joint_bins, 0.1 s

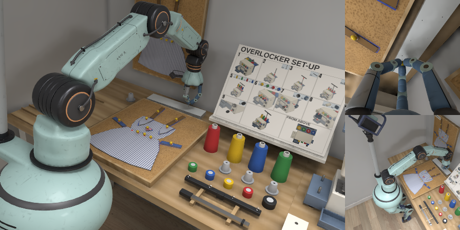R joints 6 50 63 1 58 -5, 621 -66 48, 0 0 -100, 100 -3 0, 5, tips 0 -11 146, 9 5 146, -9 4 146. Torso joints 262. Base. Camera -525 -574 668, 78 40 -49, 50 -86 9

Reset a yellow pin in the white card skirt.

127 120 141 128 123 129 0 128 128 128 128 128 128 128 128 128 128 128 128 128
